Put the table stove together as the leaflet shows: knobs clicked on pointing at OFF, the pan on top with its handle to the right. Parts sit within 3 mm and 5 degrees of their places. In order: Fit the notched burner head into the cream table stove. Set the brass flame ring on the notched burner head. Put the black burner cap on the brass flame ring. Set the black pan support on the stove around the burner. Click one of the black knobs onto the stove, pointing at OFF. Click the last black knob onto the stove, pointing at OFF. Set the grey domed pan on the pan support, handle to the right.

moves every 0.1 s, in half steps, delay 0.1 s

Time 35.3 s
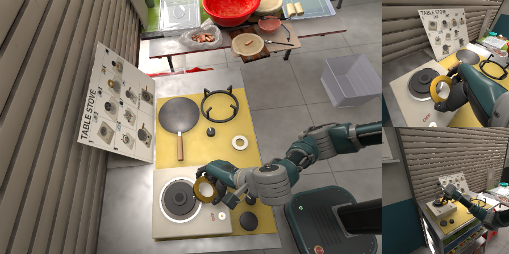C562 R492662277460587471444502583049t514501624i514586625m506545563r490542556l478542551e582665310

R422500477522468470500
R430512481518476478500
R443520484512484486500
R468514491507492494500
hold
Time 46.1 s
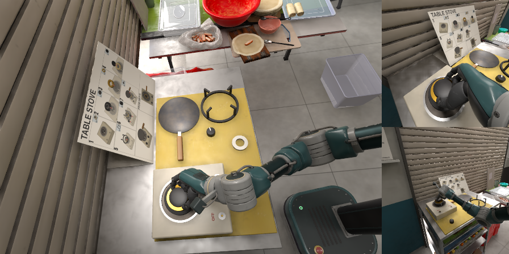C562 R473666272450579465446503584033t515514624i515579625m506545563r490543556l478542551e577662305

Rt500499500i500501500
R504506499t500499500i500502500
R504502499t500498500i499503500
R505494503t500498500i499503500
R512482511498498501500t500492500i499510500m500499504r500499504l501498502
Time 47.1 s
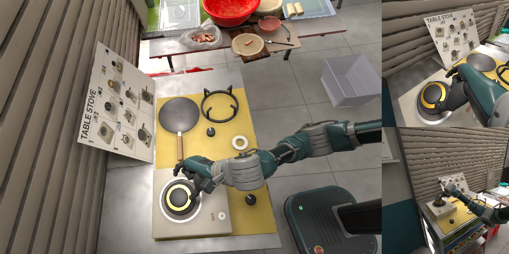C562 R480661285450576459440503580048t515503624i515590625m506543572r490541563l478540557e586666320

R559490620491478511500r500500502
R561492619491478511500
R559494620489478512500r500499501l500500501
R560496622489478512500r500499501
R560498622488478510500
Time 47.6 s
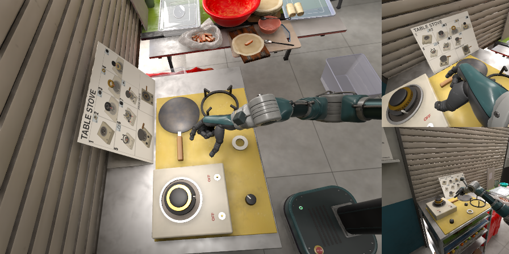C562 R495659317452567443425503566048t515503624i515590625m506543574r490541565l478540559e611665348

R560502622488478510500l501499501
R559506620488478510500
R559508620488478508500e563482529
R558514618486478508500
R558520616486478508500
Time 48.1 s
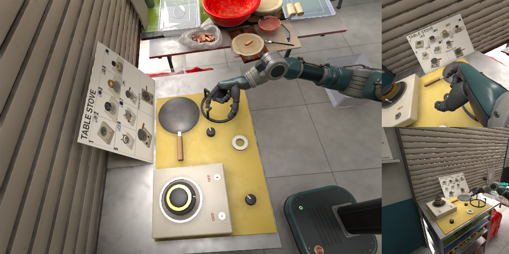C562 R509659346459558429414502551048t515503624i515590625m506543574r490540566l479539560e629659360

R559530614486478508500
R556538611487478506500
R550550598487478506500
R542556585489480505500
R534558565491482505500
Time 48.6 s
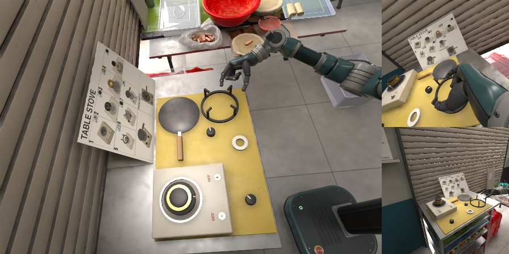C562 R525669378472544415405501532048t515503624i515590625m506543574r490540566l479539560e625655362

R526554544492486502500
R520548532494490502500
R513528517496494501500
hold
hold
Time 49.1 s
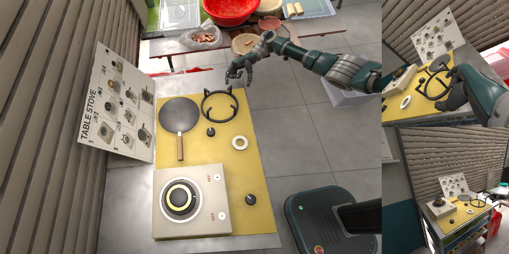C562 R530680388479537410403500523048t515503624i515590625m506543574r490540566l479539560e614648364

hold
hold
hold
R503496495
R505494494
hold
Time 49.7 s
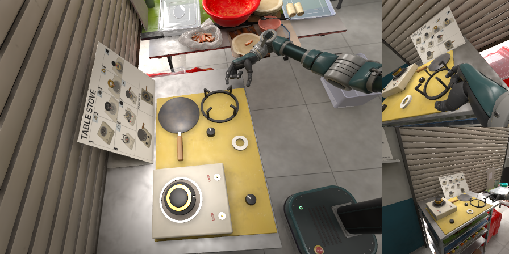C562 R530680388479538410403501523048t515503624i515590625m506543574r490540566l479539560e614648364

hold
hold
Rt507514500i506490500m499498493r500499505l500499495
Rt506526501r499501508
Rt505529499m499498493r499502508
Rt502526497m500498495r499501507
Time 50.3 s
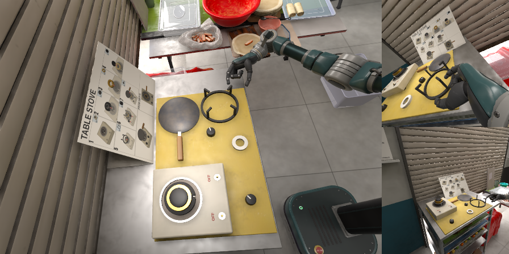C562 R530680388479538410403500523026t520520625i520581625m505542568r490540572l479538555e614649364

Rt503526494m500499497r500500505
Rt502519495r500499504
Rr500499504
Rr500499504
Rr500499504
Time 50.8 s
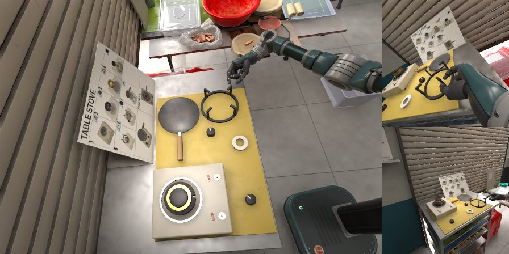C562 R530680388479538410403501523000t523551619i521580625m505540564r489539580l479538555e614649364

Rr500499504
Rr500499504
Rr500499504
Rr501497502
Rr500500504
Rr500501505
Rr500501506
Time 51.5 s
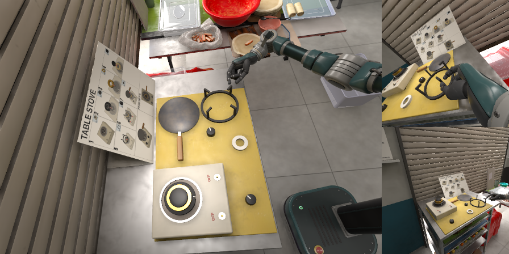C562 R530680388479538410403501523000t523552619i521580625m505540564r490537590l479538555e614649364

Rr500501505
Rr500500504
Rr500501504
Rr500501504
Rr500501504
Rr500501504
Rr500501504
Rr500501504
Rr500501504
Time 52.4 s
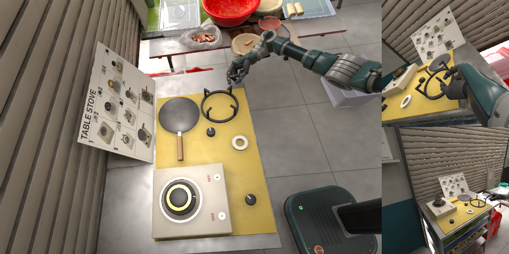C562 R530680388479538410403501523000t523552619i521580625m505540564r490540602l479538555e614649364

Rr500501504
Rr500501504
Rr500502504
Rr500502504
Rr500502504
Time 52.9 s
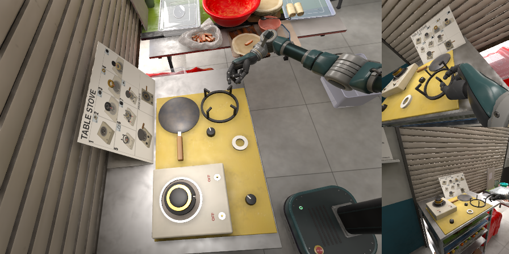C562 R530680388479538410403501523000t523552619i521580625m505540564r490542608l479538555e614649364

Rr499502504
Rr499502504
Rr499502503
hold
hold
R497500482502500499500
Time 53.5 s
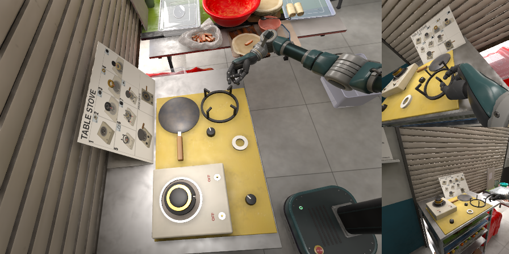C562 R530680388479538410403501523000t523552619i521580625m505540564r488545615l479538555e614649364

R491504471
R488506466502500501500
R489504470
R489506472
R491506476
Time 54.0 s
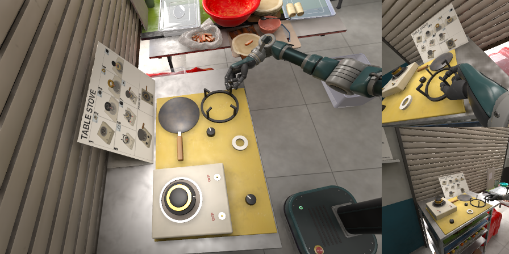C562 R528682383479539410403500523000t523552619i521580625m505540564r488546615l479538555e616653361

hold
hold
R503498495
Rr501502501
Ri500492500r501503501
Ri501493501
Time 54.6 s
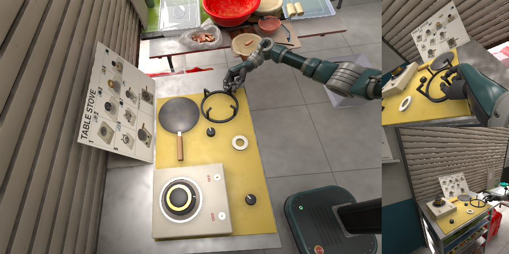C562 R526683380479539410403500523000t523552619i521579625m505540564r489545614l479538555e616655360

Ri502490500r500503502
Ri501489499r499503502
Ri502487498r498502502
Ri501487497r499500500
Rt500501500i500487497r499498499
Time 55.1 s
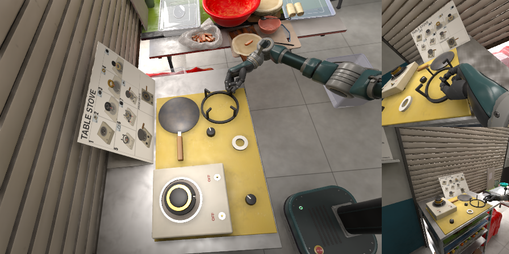C562 R526683380479539410403500523000t523551620i523567625m505540564r488547615l479538555e616655360

Rt500503500i499488497
Rt500505499
Rt500508497r501501500
Rt500509496
Rt500505497
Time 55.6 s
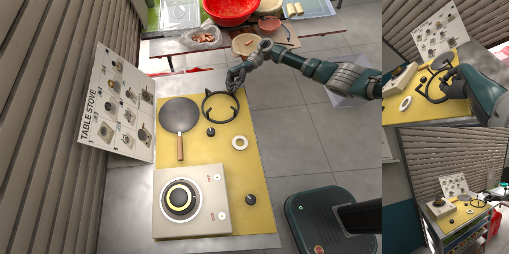C562 R526683380479539410403500523000t523550621i523561624m505540564r489545614l479538555e616655360

Rt500503498r500501501
Rt500502498i499492499
Rt500503499i498489497
Ri498489496r499502502
Rt500505498i499490496r499503502
Rt500505498r499504503
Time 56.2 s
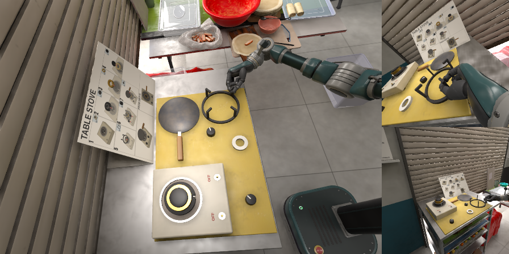C562 R526683380479539410403500523000t523547622i521558624m505540564r489545614l479538555e616655360

Rr499505503
Rr500506503
Rr500506502
Rr500507502
Rr500506502
Rr500505502
Rr499503503
Rr499502503
R503494497r499499502
R503480497r499499502
R503464497
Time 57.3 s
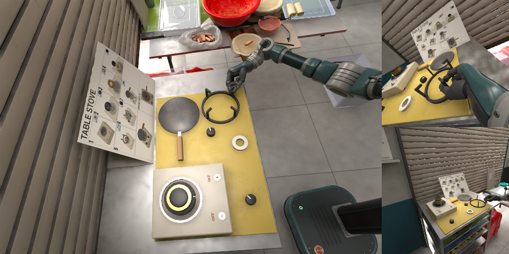C562 R526683380479539410403500523000t523547622i522558624m505540564r489546615l479538555e616655360

R502452493r500501501
R498446488500500500500r500505501
R493440475r500508502
R488434460500500500500t500506497
R481432443502500499500t499510495r500511505
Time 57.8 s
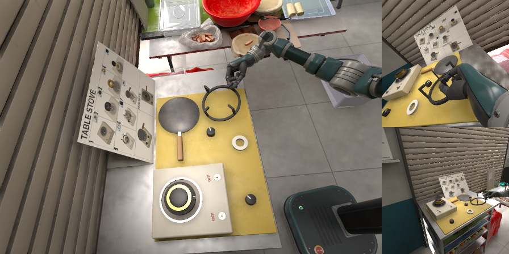C562 R525672377480540411403501523000t523547622i522559624m505540564r489541611l479538555e620655361

R475434432t499513493r500513507e507500502
R473442425500498500500t499509495r499513507
R472446421500498500500t500508496r498511506
R469452417t500509495r497509506
R468456416501500502500t500510495r497506505
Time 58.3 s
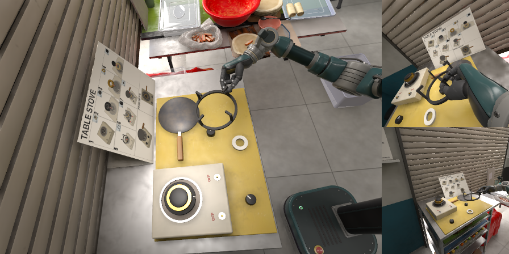C562 R518657359482542411402503521000t523549620i522560625m505540564r489546613l479538555e622655361

R468462414502500499500t500511495r498504504
R468464414t501512495r499502503
R467468412501498502500t500513495r500502503
R467472410501498502500
R467474410502500499500
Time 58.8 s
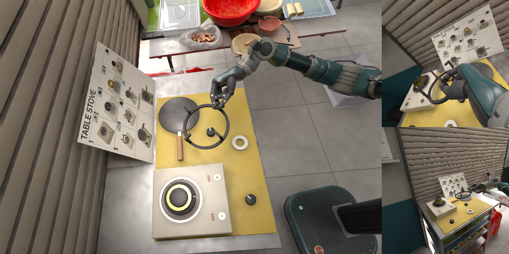C562 R507647334484545412402504520000t523550621i522561625m505540564r489544614l479538555e615654360

R467478410502500499500
R467482410
R466486408500498500500
R466490408502498499500
R464494408
